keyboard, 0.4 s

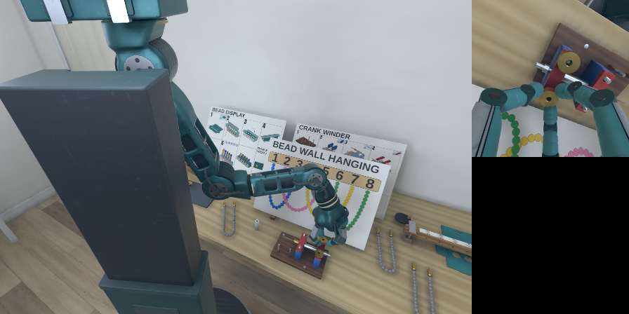R 262 655 487, 0 100 0, -83 0 55, 21, tips 0 -19 152, 14 8 151, -19 11 152. Base. Camera 738, -2 56 83, 100 3 0

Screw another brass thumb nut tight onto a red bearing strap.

> w1 e48 x16 thumb 0 2 -1 index -3 -2 -1 middle 2 -1 -2
